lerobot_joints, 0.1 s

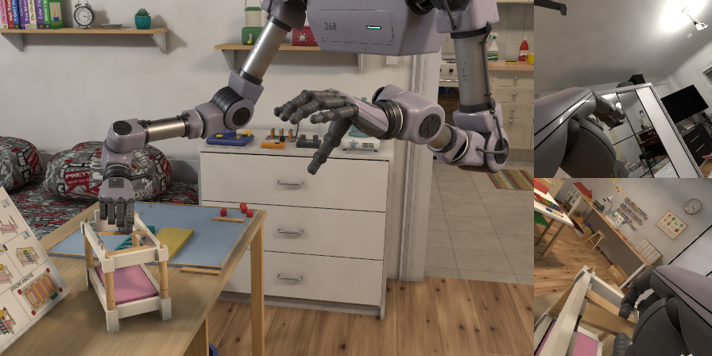R joints 14 22 73 76 -69 -84, 518 -281 178, 23 26 -94, 40 85 34, 7, tips 15 30 108, 22 61 109, 5 44 64, -12 42 57, -28 39 52. L joints -17 7 136 22 -26 -4, 476 232 478, 80 -27 -54, -56 -1 -83, 96, tips 15 12 123, 26 -105 124, 5 -106 125, -16 -106 122, -40 -102 103. Torso joints 659. Base. Camera 1105 856 679, -64 -71 -28, -74 67 0
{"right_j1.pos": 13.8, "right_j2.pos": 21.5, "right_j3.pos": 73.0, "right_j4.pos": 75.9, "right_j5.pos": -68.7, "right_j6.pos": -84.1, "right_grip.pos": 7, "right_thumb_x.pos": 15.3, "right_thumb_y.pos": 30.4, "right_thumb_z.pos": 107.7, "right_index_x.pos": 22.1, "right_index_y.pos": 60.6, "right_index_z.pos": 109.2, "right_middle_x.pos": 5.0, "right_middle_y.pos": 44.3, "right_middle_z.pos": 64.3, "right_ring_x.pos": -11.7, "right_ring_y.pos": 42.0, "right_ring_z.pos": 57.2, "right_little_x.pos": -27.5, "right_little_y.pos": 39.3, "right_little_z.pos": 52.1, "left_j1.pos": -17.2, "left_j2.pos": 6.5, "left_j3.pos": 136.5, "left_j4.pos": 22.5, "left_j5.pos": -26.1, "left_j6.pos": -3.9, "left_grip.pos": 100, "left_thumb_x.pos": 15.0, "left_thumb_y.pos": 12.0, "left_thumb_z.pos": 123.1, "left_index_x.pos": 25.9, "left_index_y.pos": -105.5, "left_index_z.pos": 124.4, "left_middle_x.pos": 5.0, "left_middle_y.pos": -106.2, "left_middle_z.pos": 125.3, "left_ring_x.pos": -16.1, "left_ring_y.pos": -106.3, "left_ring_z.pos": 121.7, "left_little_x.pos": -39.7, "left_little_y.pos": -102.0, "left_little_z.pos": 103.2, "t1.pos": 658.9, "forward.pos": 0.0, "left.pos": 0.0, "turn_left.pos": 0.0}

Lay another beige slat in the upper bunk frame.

{"right_j1.pos": 13.6, "right_j2.pos": 21.5, "right_j3.pos": 71.6, "right_j4.pos": 77.4, "right_j5.pos": -67.6, "right_j6.pos": -85.8, "right_grip.pos": 0, "right_thumb_x.pos": 15.9, "right_thumb_y.pos": 33.6, "right_thumb_z.pos": 106.7, "right_index_x.pos": 22.1, "right_index_y.pos": 56.8, "right_index_z.pos": 107.4, "right_middle_x.pos": 5.0, "right_middle_y.pos": 44.3, "right_middle_z.pos": 64.3, "right_ring_x.pos": -11.5, "right_ring_y.pos": 42.0, "right_ring_z.pos": 57.2, "right_little_x.pos": -27.3, "right_little_y.pos": 39.3, "right_little_z.pos": 52.0, "left_j1.pos": -17.2, "left_j2.pos": 6.6, "left_j3.pos": 136.5, "left_j4.pos": 22.4, "left_j5.pos": -26.1, "left_j6.pos": -3.7, "left_grip.pos": 100, "left_thumb_x.pos": 15.0, "left_thumb_y.pos": 12.0, "left_thumb_z.pos": 123.1, "left_index_x.pos": 25.9, "left_index_y.pos": -105.4, "left_index_z.pos": 124.4, "left_middle_x.pos": 5.0, "left_middle_y.pos": -106.2, "left_middle_z.pos": 125.3, "left_ring_x.pos": -16.1, "left_ring_y.pos": -106.3, "left_ring_z.pos": 121.7, "left_little_x.pos": -39.7, "left_little_y.pos": -102.0, "left_little_z.pos": 103.2, "t1.pos": 658.9, "forward.pos": 0.2, "left.pos": -0.2, "turn_left.pos": 0.0}
